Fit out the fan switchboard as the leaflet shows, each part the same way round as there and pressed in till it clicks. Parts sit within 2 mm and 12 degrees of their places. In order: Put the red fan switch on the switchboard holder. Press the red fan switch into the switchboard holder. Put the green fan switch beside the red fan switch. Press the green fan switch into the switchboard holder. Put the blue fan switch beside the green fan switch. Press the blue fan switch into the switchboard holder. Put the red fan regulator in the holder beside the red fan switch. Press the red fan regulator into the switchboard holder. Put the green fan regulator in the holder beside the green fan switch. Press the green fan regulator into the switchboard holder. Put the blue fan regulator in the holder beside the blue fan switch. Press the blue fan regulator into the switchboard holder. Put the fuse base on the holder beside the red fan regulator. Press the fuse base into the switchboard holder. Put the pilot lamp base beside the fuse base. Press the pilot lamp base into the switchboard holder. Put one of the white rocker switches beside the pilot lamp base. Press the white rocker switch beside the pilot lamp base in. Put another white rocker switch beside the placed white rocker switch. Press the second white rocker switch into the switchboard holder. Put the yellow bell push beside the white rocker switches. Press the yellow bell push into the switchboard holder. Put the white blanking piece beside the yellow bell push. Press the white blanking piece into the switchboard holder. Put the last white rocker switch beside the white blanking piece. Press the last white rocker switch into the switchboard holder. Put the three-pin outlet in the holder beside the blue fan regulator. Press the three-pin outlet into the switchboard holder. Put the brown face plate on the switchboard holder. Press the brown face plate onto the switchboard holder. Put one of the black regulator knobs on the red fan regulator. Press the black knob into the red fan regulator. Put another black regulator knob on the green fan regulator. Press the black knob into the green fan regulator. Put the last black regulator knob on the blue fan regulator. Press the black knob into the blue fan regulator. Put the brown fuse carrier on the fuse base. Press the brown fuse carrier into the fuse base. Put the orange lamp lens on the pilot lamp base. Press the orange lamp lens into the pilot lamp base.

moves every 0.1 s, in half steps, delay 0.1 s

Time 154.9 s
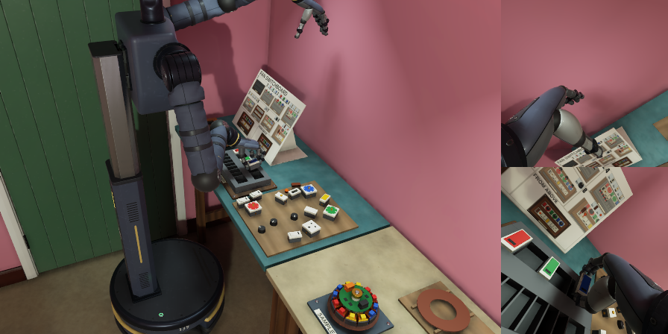C534 R515742609524596487588484545037t515521624i524573625m507573625r489542556l478542551e476698522 L564618637500600500408500460096t515512623i521394624m504394625r487393622l472396602e487601679

R500504500t503528492i499486497m500486496
R500514500t503529491i499485497m500485495
R498516501t503530491
R495508502t503529491
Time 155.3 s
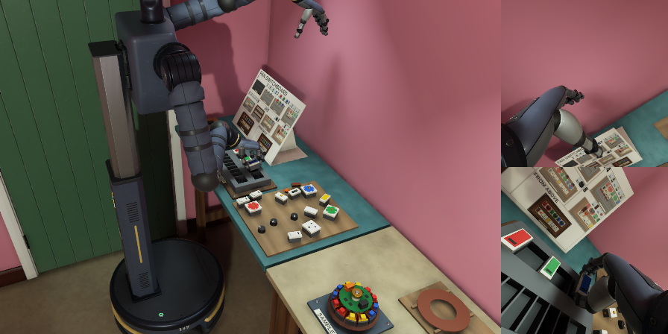C534 R515743609524596487588484545036t515521624i524573625m506573625r489542556l478542551e475698523 L564618638500600500408500460096t515512623i521394624m504394625r487393622l472396602e487601679

R493502503t502528492m500486496
R493500503t502527493i498486497m500487496
R496502502502502505500t502525493i498487497
R503506497510502517500t503524493i498488497m499488496
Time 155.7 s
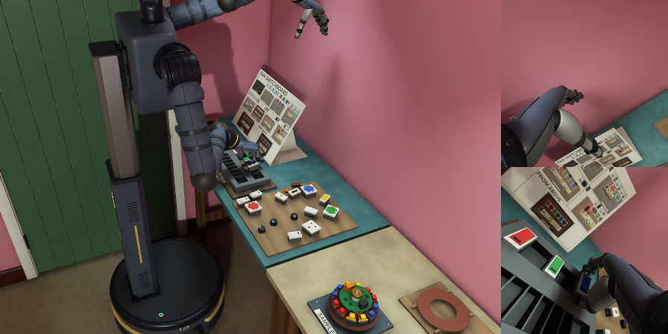C534 R514745609524596487588484545036t515521624i524573625m507573625r489542556l478542551e474698523 L564618638500600500408500460096t515512623i521394624m504394625r487393622l472396602e487601679

R507510492516502526500t504522494
R509512491519502527500t504522495
R508508494516500521500t503524493i499486497m500487496e518486476
R505504498510500513500t503527493m500486496
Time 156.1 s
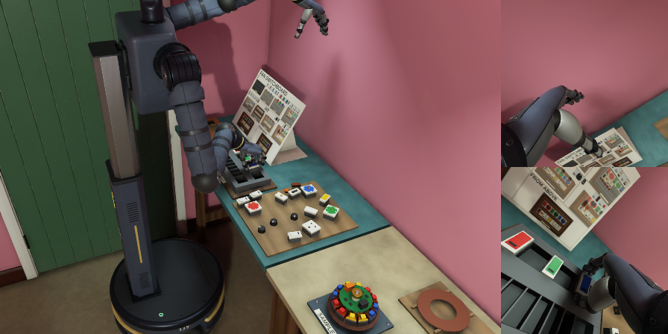C534 R515746608509600497590493542037t515522624i523573625m506573625r489542556l478542551e476697519 L564618638500600500408500460096t515512623i521394624m504394625r487393622l472396602e487601679

R504502498t503527492i499486497
R502502499501500502500t503528492
hold
Rt503527493
